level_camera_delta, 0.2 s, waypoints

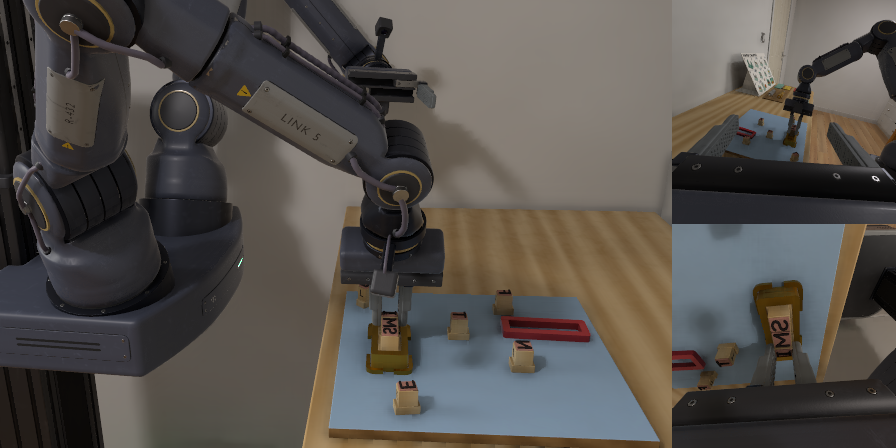R 62 381 753, 2 92 39, -100 0 7, 19. L 84 177 1068, 14 7 -99, -99 -8 -15, 110. Base. Camera 1236, 0 34 94, 100 0 0

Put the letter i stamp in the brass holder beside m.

R500503499500500500513 L500500501500500500500 B501500500
